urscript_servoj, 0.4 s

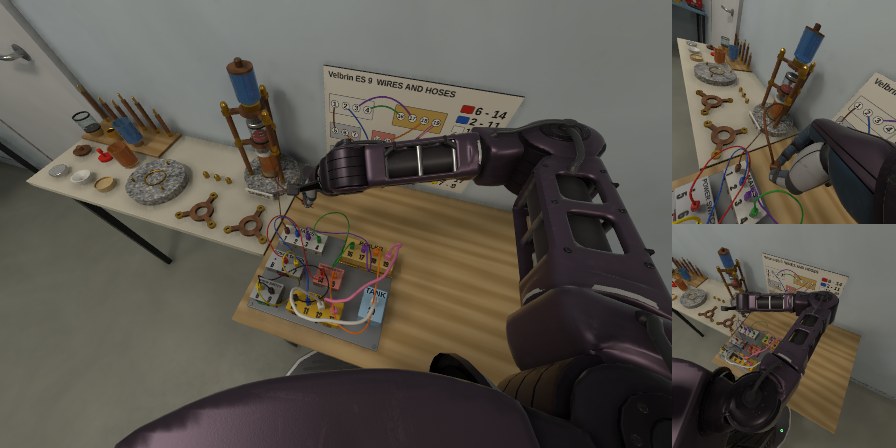R joints 84 33 -97 120 44 -65 92, 464 29 220, -5 27 -96, 98 20 0, 1, tips 13 29 104, 13 48 105, 6 37 53, -9 36 47, -18 35 43. Torso joints 720. Base. Head -5 57. Camera 121 -7 648, 54 -4 -84, -8 -100 0
servoj([1.4685, 0.5729, -1.6880, 2.0986, 0.7725, -1.1315, 1.6120])
rq_move(252)
set_thumb([0.013, 0.029, 0.104])
set_index([0.013, 0.048, 0.105])
set_middle([0.006, 0.037, 0.053])
set_ring([-0.009, 0.036, 0.047])
set_little([-0.018, 0.035, 0.043])
set_torso([0.720])
set_base([0.000, 0.000, 0.0000])
set_head([-0.0839, 0.9993])

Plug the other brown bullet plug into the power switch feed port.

servoj([1.2273, 0.4819, -1.6337, 2.1017, 0.5007, -1.0622, 1.8545])
rq_move(255)
set_thumb([0.015, 0.044, 0.099])
set_index([0.016, 0.033, 0.100])
set_base([0.000, 0.000, -0.0002])
set_head([-0.0861, 0.9989])
